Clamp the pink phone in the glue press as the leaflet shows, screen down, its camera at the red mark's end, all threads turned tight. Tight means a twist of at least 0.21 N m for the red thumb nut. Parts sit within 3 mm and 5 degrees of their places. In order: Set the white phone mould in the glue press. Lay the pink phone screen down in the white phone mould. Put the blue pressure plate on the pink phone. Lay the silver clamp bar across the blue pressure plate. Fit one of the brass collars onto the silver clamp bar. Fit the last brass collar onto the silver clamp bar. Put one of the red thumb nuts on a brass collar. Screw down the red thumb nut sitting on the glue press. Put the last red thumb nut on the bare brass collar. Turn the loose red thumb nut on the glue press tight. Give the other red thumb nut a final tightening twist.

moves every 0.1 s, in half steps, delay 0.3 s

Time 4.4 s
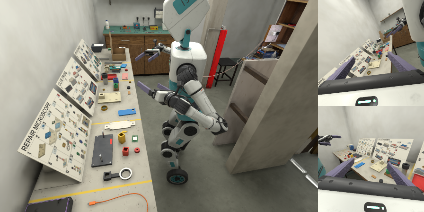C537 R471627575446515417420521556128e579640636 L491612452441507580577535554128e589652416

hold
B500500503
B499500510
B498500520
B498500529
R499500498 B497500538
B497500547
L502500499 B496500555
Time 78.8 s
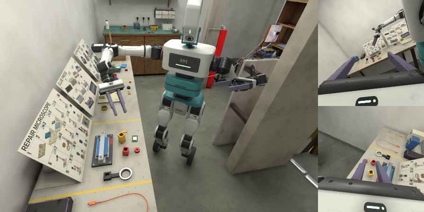C537 R456638417540564434415500448039e423596536 L593612454404507473477534591128e661652533

B500500447
B500500440
B500500434
R498500501 B500500429
L498500501 B500500425
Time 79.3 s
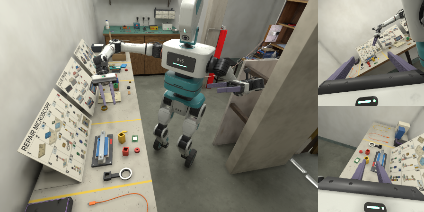C537 R437638437528564428407500463039e424596557 L577612449401507491493534594128e659652517

B500500423
R501500502 L500500500 B500500422
B500500422
B500500423
L500500500500500500500 B500500426
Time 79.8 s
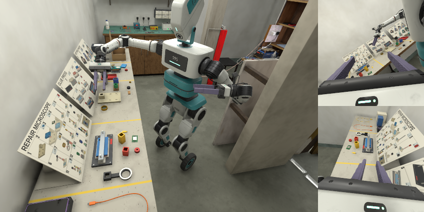C537 R412638476507564423400500491039e435596594 L551612448402507519520534592128e649652490

B500500430
B500500435
R499500498 B500500441
B500500448
L501500497 B500500455
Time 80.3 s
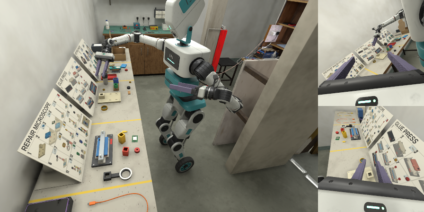C537 R401638521485564425402500520039e456597628 L525612454412507547546534582128e630652466

B500500464
R501500497 B500500473
B500500483
R499500496 L502500499 B500500492
hold
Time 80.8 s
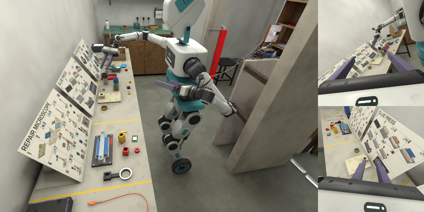C537 R400638549471564428407500537039e475597646 L511612462421507561560534573128e615652454

hold
hold
hold
L486506502499502498500
L468512504499504496491
L442522509500506494500
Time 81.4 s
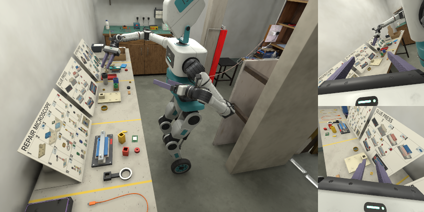C537 R400638552470564429408500539039e478596648 L509612463423507563561535571128e612652453

L422532513499506492484
L412538520499506490500
L411540531498508488477e449460407
L418542546496508489500
L424544558496508489493
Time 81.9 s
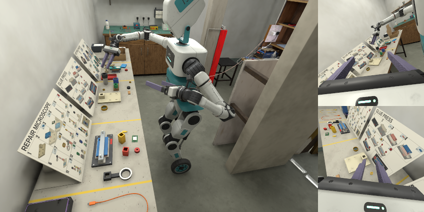C537 R400638552470564429408500539039e478596648 L497617465426510567566532568128e607650440

L432544569498508488500
L441542572496508489493
L459534560497506490500e429430439
L472524543498504494500e441432456
L476520535498504494500e445448467
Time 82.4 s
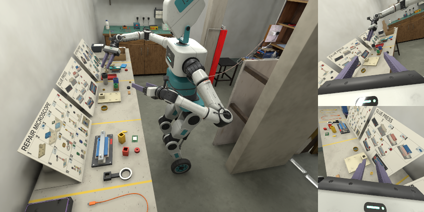C537 R400638552470564429408500539039e478596648 L475629479435519573575525561098e589637416

L476520535498504494493e444480483
L473522540498504494500e441522498
L471524547498504494500e439554512
L471526554498504494500e435562519
L470530562498506492494e425564529
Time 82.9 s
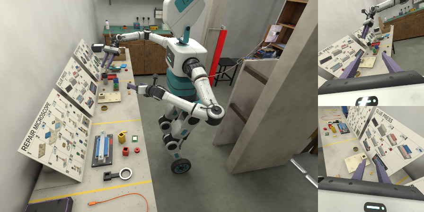C537 R400637552470564429408500539039e478596648 L466636492441526576580521556084e572623405

L464536577495508491500
L462538588495510491493
L465540592494510489500
L469540592494510489493
L472540593494510489500
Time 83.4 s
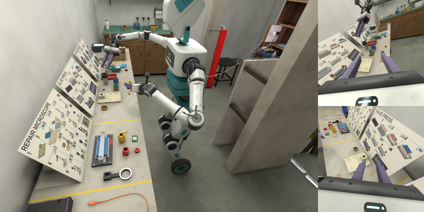C537 R400637552470564429408500539039e478596648 L457645509447531579585518550078e551640411

L475540597494510489493
L479538597495512491500
L484536598493512492494
L489534601492510490500
L493534601492510490493
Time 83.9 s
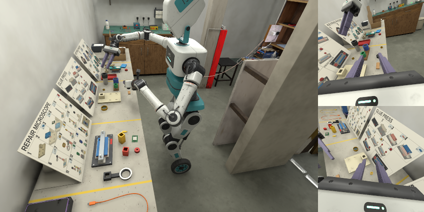C537 R400638552470564429408500539039e478596648 L448656535459540582591511540057e527652430

L497534600493510492500
L499532601493510492489
L499532601493512492500
L498532595493510492500
L498530583496508493500
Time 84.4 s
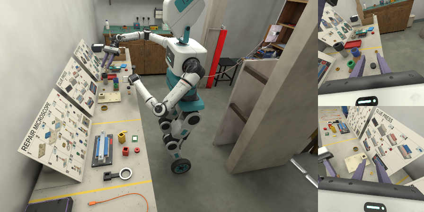C537 R400638552470564429408500539039e478596648 L445666563472548583596505529044e510655451

L498528559497506497500
L500526532
L498518513
L499508504
hold
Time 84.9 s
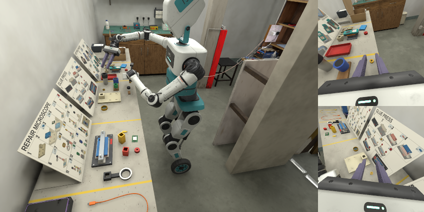C537 R400638552470564429408500539039e478596648 L444675586483555582598500520033e501652472

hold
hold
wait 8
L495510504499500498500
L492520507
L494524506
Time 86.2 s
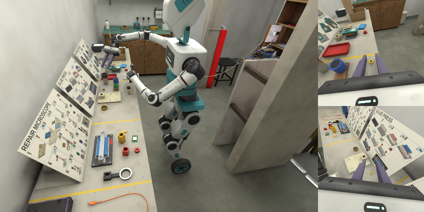C537 R400638552470564429408500539039e478596649 L444677588483554582598501520033e501652473

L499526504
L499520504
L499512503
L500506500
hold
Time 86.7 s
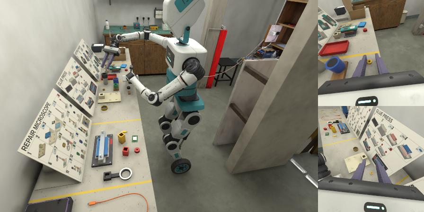C537 R400638552470564429408500539039e478596649 L443682589484555582598500520033e501653476

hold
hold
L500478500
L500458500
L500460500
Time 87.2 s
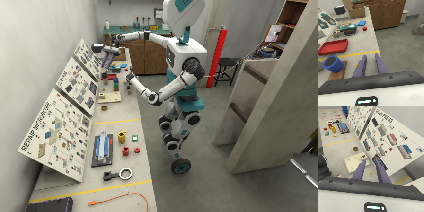C537 R400638552470564429408500539039e478596648 L443684589484555582598500520033e502653476

L500470500
L498482501
L498494501502500499500
hold
hold
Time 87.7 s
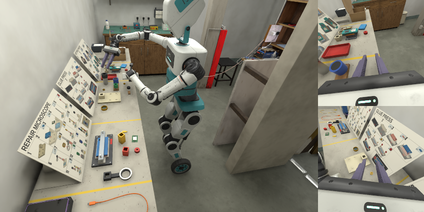C537 R400638552470564429408500539039e478596648 L443676589483555582598500520033e500651475

hold
L493496492
L483492480
L469490462
L457494451
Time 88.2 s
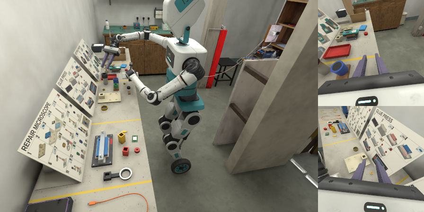C537 R400638552470564429408500539039e478596648 L443675589484554582598499520033e499651475

L455502454
L464510468
L480516485
L494516500
L499512504
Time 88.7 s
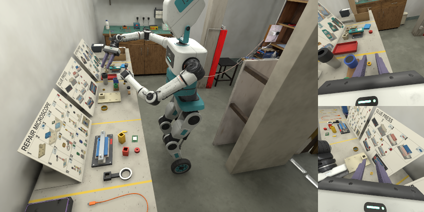C537 R400638552470564429408500539039e478596648 L434674579484554582598499520033e498648471

hold
hold
hold
hold
hold
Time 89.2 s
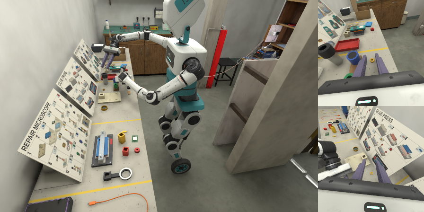C537 R400638552470564429408500539039e478596649 L431677578484554582598499520033e498648472

hold
L500510506
L500520513
L499526517
L498528513
L499520509
L499510504
L500506500498498501500
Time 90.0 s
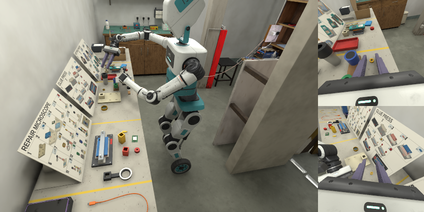C537 R400638552470564429408500539039e478596648 L431681580484554582598499520033e498649474

hold
L500500500500500500500
L500500500
hold
hold
